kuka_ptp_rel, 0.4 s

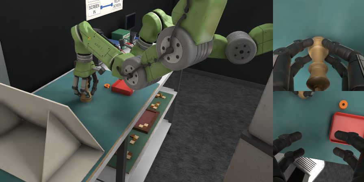R joints -39 -26 73 59 149 102 -122, 439 105 928, 29 23 -93, 63 -78 0, 58, tips 18 -37 138, 18 37 138, -18 37 138, -18 -37 138. L joints 5 9 26 67 46 -128 -25, 532 245 848, 1 0 -100, -42 91 0, 14, tips 19 13 145, 18 -17 146, -18 -20 146, -18 20 147. Torso joints 762. Base. Camera -225 635 1352, 65 -58 -50, -63 -77 7

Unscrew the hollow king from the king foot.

R: PTP_REL {A1 -0.07, A2 -0.03, A3 0.02, A4 0.03, A5 -0.05, A6 0.01, A7 0.05}
L: PTP_REL {A1 -0.01, A2 -2.65, A3 6.42, A4 -5.23, A5 -1.43, A6 2.29, A7 45.89}
L: GRIP(0.0)
